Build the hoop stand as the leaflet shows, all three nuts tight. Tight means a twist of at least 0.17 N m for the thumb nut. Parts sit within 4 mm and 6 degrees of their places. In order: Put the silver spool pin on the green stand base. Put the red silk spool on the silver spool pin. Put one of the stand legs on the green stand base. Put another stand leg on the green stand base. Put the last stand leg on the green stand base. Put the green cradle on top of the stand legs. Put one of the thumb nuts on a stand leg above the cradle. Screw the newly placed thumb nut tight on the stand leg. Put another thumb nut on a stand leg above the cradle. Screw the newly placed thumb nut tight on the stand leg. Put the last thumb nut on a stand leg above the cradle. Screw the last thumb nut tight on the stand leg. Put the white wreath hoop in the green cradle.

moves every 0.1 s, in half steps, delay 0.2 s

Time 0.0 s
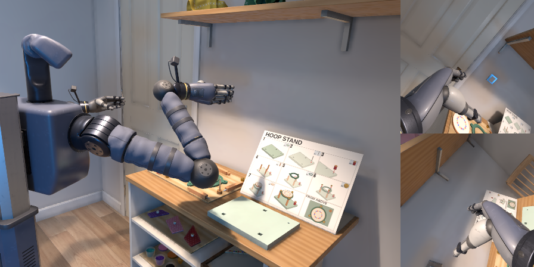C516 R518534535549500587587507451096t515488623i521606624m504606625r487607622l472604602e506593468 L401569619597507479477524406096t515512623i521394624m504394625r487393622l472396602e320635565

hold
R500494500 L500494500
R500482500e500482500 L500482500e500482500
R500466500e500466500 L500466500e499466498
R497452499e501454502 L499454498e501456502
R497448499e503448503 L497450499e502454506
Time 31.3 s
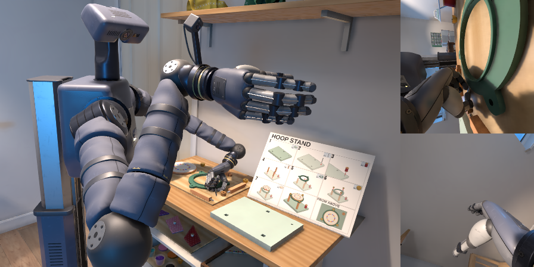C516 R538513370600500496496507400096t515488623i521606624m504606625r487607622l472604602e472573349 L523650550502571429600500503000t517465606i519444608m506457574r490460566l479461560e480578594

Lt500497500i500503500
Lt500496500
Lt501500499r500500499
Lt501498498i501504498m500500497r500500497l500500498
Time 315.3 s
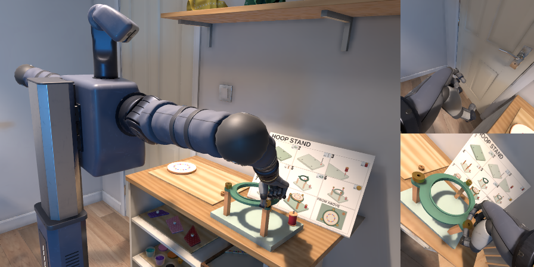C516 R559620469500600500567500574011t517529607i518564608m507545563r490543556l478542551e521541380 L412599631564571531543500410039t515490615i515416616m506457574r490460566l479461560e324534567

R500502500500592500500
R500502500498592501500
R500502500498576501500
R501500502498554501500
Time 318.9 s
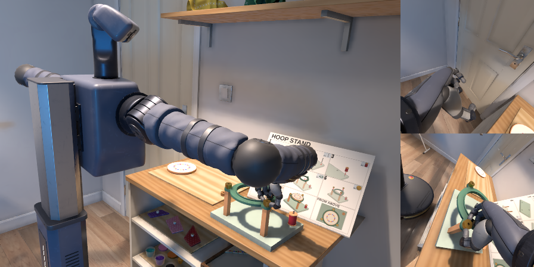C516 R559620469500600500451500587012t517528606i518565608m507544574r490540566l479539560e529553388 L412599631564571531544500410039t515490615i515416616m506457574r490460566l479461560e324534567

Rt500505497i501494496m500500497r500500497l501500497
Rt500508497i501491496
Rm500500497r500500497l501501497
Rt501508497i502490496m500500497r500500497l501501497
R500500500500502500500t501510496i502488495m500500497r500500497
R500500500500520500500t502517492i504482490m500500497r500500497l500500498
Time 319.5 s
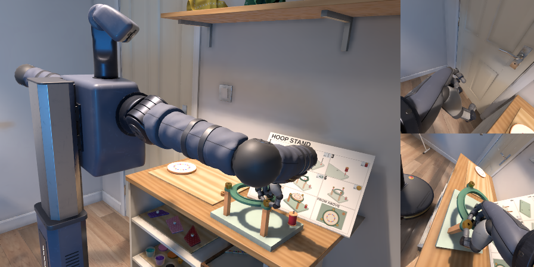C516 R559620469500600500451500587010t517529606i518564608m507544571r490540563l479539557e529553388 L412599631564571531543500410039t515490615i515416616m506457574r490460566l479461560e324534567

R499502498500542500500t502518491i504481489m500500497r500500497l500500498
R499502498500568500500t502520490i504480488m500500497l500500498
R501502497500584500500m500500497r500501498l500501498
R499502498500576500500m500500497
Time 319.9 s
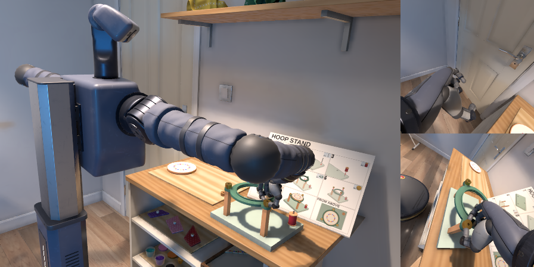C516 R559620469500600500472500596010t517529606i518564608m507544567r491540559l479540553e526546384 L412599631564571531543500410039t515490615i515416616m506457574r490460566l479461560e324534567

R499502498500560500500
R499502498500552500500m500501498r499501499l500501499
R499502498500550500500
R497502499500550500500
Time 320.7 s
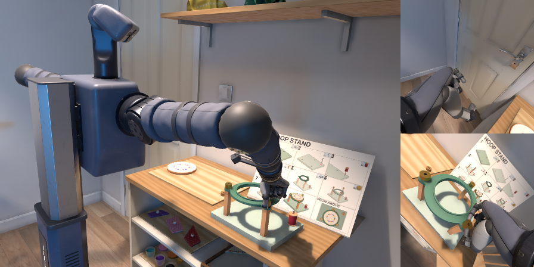C516 R559619468500600500554500584010t515529607i519564608m507545563r490542557l478542551e521535381 L412599631564571531543500410039t515490615i515416616m506457574r490460566l479461560e324534567

R498502501500564500500
R500502500500554500500
R500502500499538498500
hold
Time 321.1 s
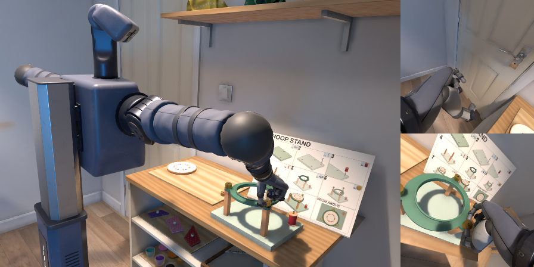C516 R559619468500600500584500554010t513530607i520564608m507545562r490542556l478542551e523540382 L412599631564571531543500410039t515490615i515416616m506457574r490460566l479461560e324534567

R500502500498506501500t509520489i502479488r500501499
hold
hold
Rt507514494i501486493
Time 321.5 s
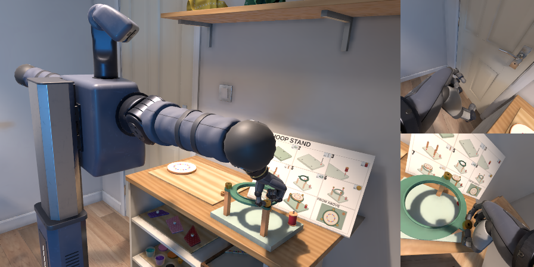C516 R559619468500600500592500540010t512530607i520564608m507545562r490543556l478542551e524543383 L412599631564571531543500410039t515490615i515416616m506457574r490460566l479461560e324534567

Rt502503499i500496499
Rt500499500i500501500
Rt500497500i501502500
Rt499495501i500504500
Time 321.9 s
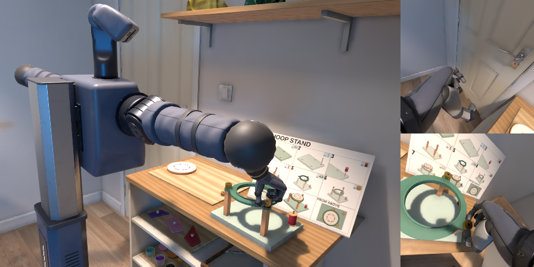C516 R559619468500600500592500540010t512530607i519564609m507545562r490543556l478542551e524543383 L412599631564571531544500410039t515490615i515416616m506457574r490460566l479461560e324534567

Rt500494501i500506500m500500501r500499501l500500501
Rt502496499i498505499m500499505r500500503l500499503
Rt504499499m500498507r500499504
Rt504500499m500498508r500498507l501498506
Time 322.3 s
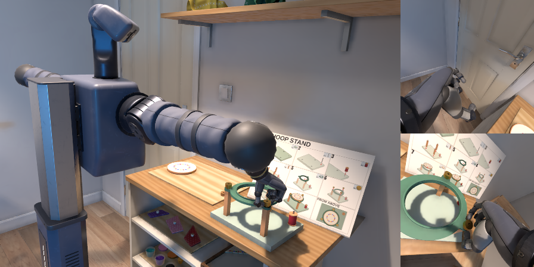C516 R559620468500600500592500539020t512523607i519570608m507545564r490543557l478541552e525544383 L412599631564571531543500410039t515490615i515416616m506457574r490460566l479461560e324534567

Ri499500500m500500506l500499504
Rm499500504r500500503l500500503
Rt501500500r500500502l500500502
Rm500500501r500500502
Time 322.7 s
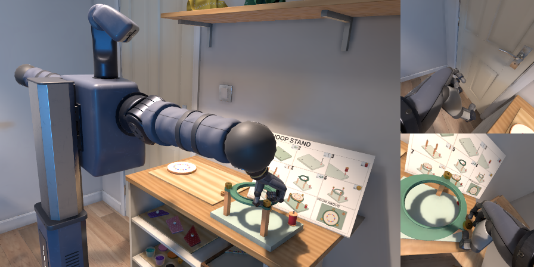C516 R559620468500600500592500539019t516523606i517571608m506543573r490541564l478540557e525544383 L412599631564571531543500410039t515490615i515416616m506457574r490460566l479461560e324534567

R500500500500504500500t501505500i500495500m500500501r500499502l501499502
R500500500500514500500
R500500500500522500500i501495500
R498502501500524500500i500495500
R500500500500520500500t500497500i501495500
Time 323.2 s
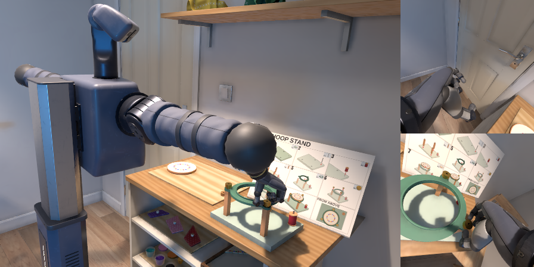C516 R559620468500600500594500535014t517526606i517567608m506543574r490540566l479539559e525545383 L412599631564571531543500410039t515490615i515416616m506457574r490460566l479461560e324534567

R501500502500510500500t500498500i500499500
R500500500500504500500t500502499i500497498m500501499r500500499l500501499
Rt501507497i501494496m500500497r500500497l500500497
Rt501509497i502492496m500500497l501500497
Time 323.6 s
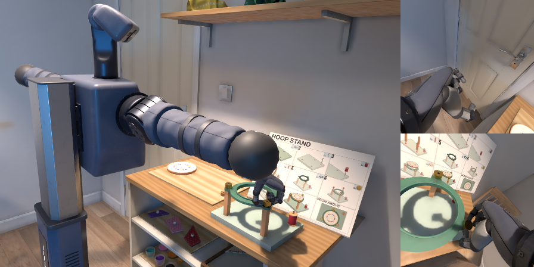C516 R559620468500600500598500521013t517526606i518564608m506543574r490540566l479539560e527549385 L412599631564571531543500410039t515490615i515416616m506457574r490460566l479461560e324534567

Rm500500497r500500497l501500497
Rt501508497i502490496m500500497r500500497l501501497
Rt500508497m500500497
Rm500500497r500500497l500500498
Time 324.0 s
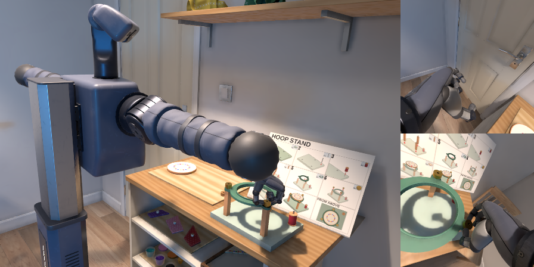C516 R559620468500600500598500521010t518528606i518563607m506543571r490540563l479539556e527549385 L412599631564571531543500410039t515490615i515416616m506457574r490460566l479461560e324534567

Rt501511495i502486493m500500497r500500497l500500498
R499502503500506500500t501518491i503481489m500500497
R499502503500516500500i503480488m500500497r499501498l500501498
R498502501500530500500t502520490i503479488m500501498
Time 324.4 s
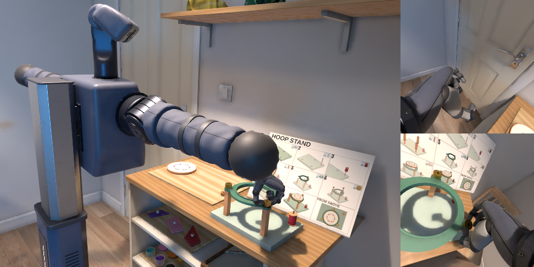C516 R559620468500600500598500521010t518529606i519564608m506543567r491540559l479540553e527549385 L412599631564571531543500410039t515490615i515416616m506457574r490460566l479461560e324534567

R500502500500538500500m500501498
R500502500498536501500r500501499l500501499
R500502500498528501500
R499502498501516502500
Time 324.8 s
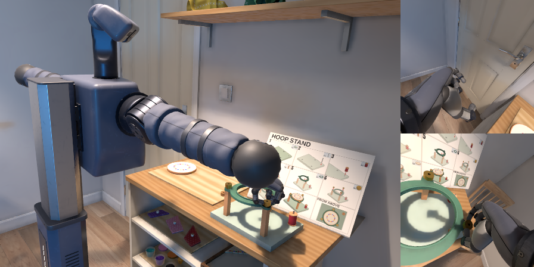C516 R559620468500600500600500498010t514529607i520564608m506544563r490541557l479541552e530557390 L412599631564571531544500410039t515490615i515416616m506457574r490460566l479461560e324534567

Rt508519490r500502499
hold
R499504498498502501500
hold
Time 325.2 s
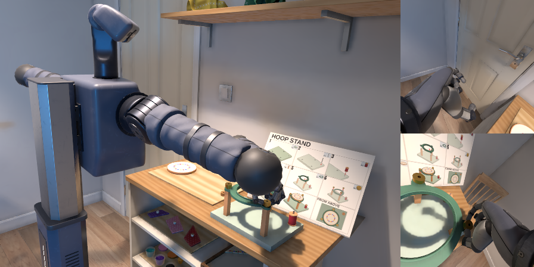C516 R559619469500600501599500489010t513529607i520564608m506544563r490542556l478541551e531559391 L412599631564571531544500410039t515490615i515416616m506457574r490460566l479461560e324534567

hold
R500500500500500500500
Rt509520489m500501500
hold
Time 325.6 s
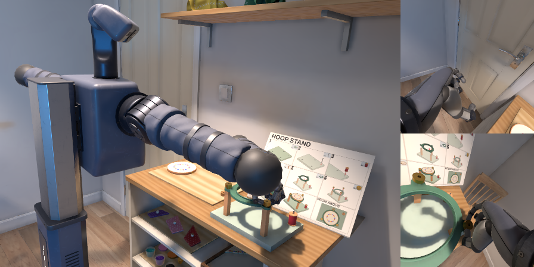C516 R559619469500600500599500489010t513529607i520564608m506544563r490543556l478541551e531559391 L412599631564571531544500410039t515490615i515416616m506457574r490460566l479461560e324534567

hold
Rt507516493i501483491
Rt503505498i500494498
Rt500499500i500501500
Rt499498500i499502500
Rt499496500i499504500
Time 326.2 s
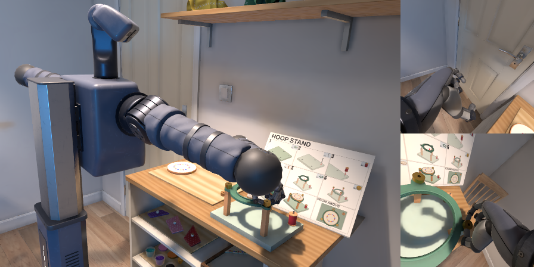C516 R559619468500600500599500490011t514529607i521564609m506545563r490543556l478541551e531559391 L412599631564571531543500410039t515490615i515416616m506457574r490460566l479461560e324534567

Rt499495501i499504500
Rt501495500i498506500m500499505r500498504l500500503
Rt503498499i498504499m500498507r500499504l500499503
Ri498502499m500498508r500498507l501498506
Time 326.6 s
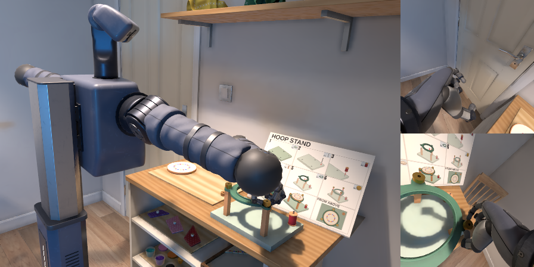C516 R558620469500600500599500489016t513525607i520567609m506545563r490543556l478541551e531559391 L412599631564571531543500410039t515490615i515416616m506457574r490460566l479461560e324534567

Rm500500506r500499504l500499504
Rt501500500m500500504r500500503l500500503
Rt501500500r500500502l500500502
Rm500500501r500500502
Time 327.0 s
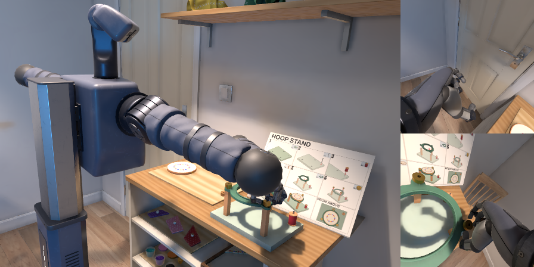C516 R559620469500600500599500489019t516523606i517571608m506543572r490541563l478540557e531560391 L412599631564571531544500410039t515490615i515416616m506457574r490460566l479461560e324534567

Rr500500502
Rr500500502l500500501
Rt500496500i499504500 L502502499500502500500t500502503i500496506
R499494498t499489506i498512507r500499501 L513508499501506502500t500507508i500491509
R500488500500502500500t499485513i498519517l501499501 L525516498501512502500t500507509
R498478505501500502500t501482516i499514515 L544530497500522504500
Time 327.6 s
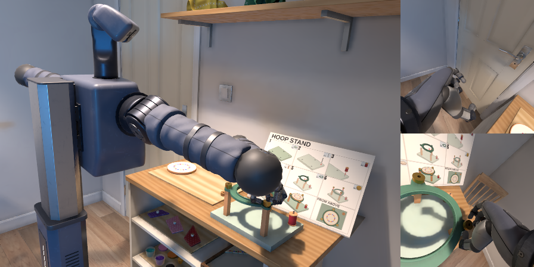C516 R559620469500600500599500489021t516522606i517572608m506543574r490541566l478540559e531560391 L412599631564571530543500410040t515491616i514414618m506457574r490460566l479461560e324534567

R494468516501496502500t501489511 L560542494499532507500t503502502i501500501
R487466536503492503500t501494505i500503502 L574552495499538507500t503502500
R478470557508486503500t500499501 L582556494501542508500t499502500
R471476575509482505500t500498500 L586558494501544508500
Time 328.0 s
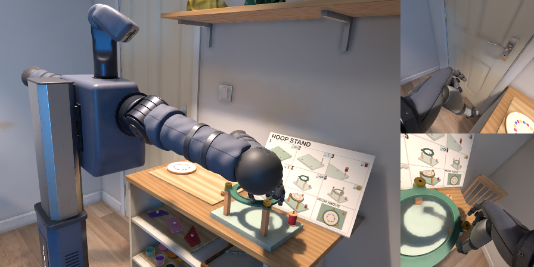C516 R558615470500600501599500490050t517502623i515590625m506543574r490540567l479539560e532559391 L421605629565573520528501404051t516498625i515407625m506457574r490460566l479461560e328537575

R467480587511478506500t498499500 L586558494499544509500
R463488593511476506500 L586558494499544509500
R461492594511476506500 L586558492499544509500
R461498594511476506500e521542576 L583556491501542508500
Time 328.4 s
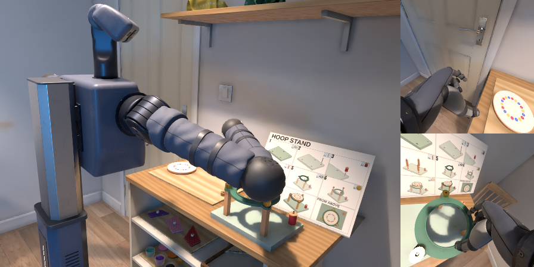C516 R552609486496600507600504503053t516500624i515593625m506543574r490540567l479539560e537568401 L440618627564577498495502400053t515500625i515407625m506457574r490460566l479461560e339545589

R463502593513476505500 L577556492500538506500
R464504595514476507500 L562554493500528504500
R461506594512476508500 L545548494500520504500
R461508594513476505500 L524536494
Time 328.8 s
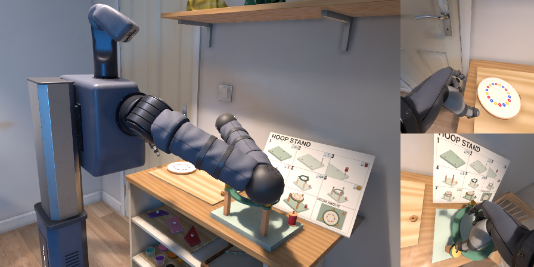C516 R542608510488598515597508524053t515501624i515593625m506543574r490540567l479539560e542581422 L460633625554581477461500408053t515500625i515407625m506457574r490460566l479461560e356557602

R461510594513476505500 L511522495
R461512594513476505500e497524566 L503510497502500499500
R463514593513476505500e495520565
R465518593512478508500e490522563 L498500501500500500500
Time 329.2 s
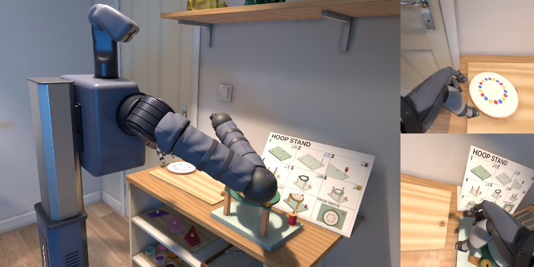C516 R534610528481596520591510540053t515501624i515593625m506543574r490540567l479539560e542587434 L465640623551582474455500411053t515500625i515407625m506457574r490460566l479461560e361560604

R463520593512478508500e485522563
R463522593513476505500e484520561
R465522593513476505500 L500500500
R464526591513478505500
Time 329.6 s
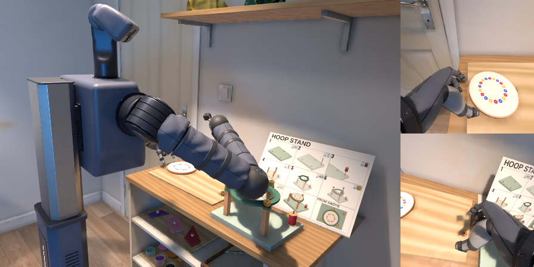C516 R526614549472593524582510557053t515501624i515593625m506543574r490540567l479539560e540591449 L465640623551582474455500411053t515500625i515407625m506457574r490460566l479461560e361560604

R464528591513478505500
R464532591513478505500
R466534590513478505500
R468538589511478506500
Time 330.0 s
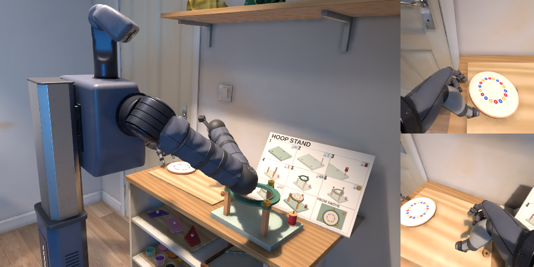C516 R516620573462589526568507573053t515501624i515593625m506543574r490540567l479539560e533596467 L465640623551582474455500411053t515500625i515407625m506457574r490460566l479461560e361560604

R467542587511480506500e468500563
R469546582511482506500
R473548574511482506500
R477548559509486505500
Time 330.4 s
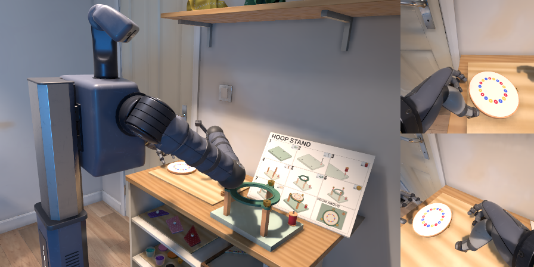C516 R508628593454585526554504584053t515501624i515593625m506543574r490540567l479539560e526596481 L465640624551582474455500411053t515500625i515407625m506457574r490460566l479461560e361560604

R481546543505492502500
R488536522504496500500
R494526507
hold
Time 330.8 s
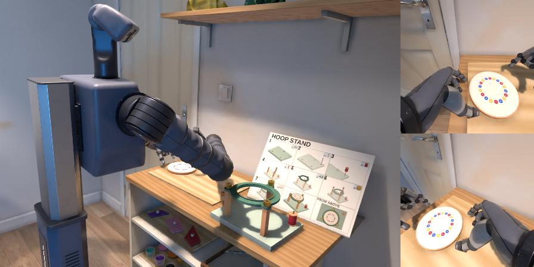C516 R503638605449582525546501589053t515501624i515593625m506543574r490540567l479539560e518597490 L465641624551582474455500411053t515500625i515407625m506457574r490460566l479461560e361560604

hold
R502500499
hold
hold
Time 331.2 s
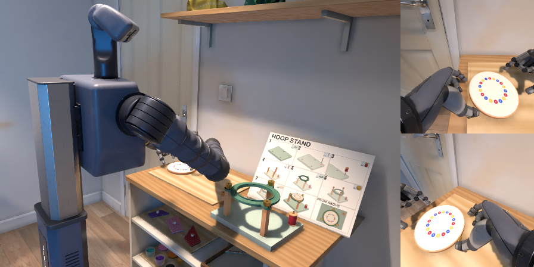C516 R502641605449582526546500589053t515501624i515593625m506543574r490540567l479539560e517597490 L465640624551582474455500411053t515500625i515407625m506457574r490460566l479461560e361560604

hold
R497508499 L500508500
R496518500 L502518499
R494524500 L506524498
R491524504 L509524496
R491518504 L507518495
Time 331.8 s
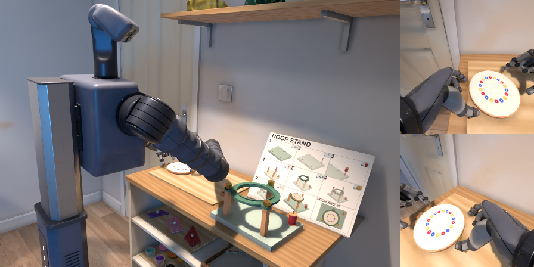C516 R502643605449582526546500589053t515501624i515593625m506543574r490540567l479539560e516598490 L465643623551582474455500411053t515500625i515407625m506457574r490460566l479461560e362563604

R493510503 L507510495
R494504502 L507504495
R493502503 L507502495
R493500503e502494506 L507500497
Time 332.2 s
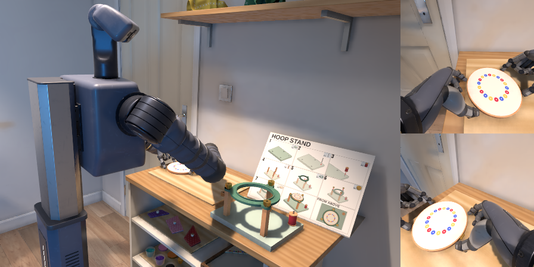C516 R500646606449582526546500589053t515501624i515593625m506543574r490540567l479539560e514599491 L466646623552582474455500411053t515500625i515407625m506457574r490460566l479461560e364565604

R493500503e506490504 L507500497500502500500
R494502500500504500500e508494499 L506500500500506500500t501499499
R493502494500510500500t502501500e507504491 L508500503500510500500
R490502491500518500500i501500500e501516482 L509500507500518500500
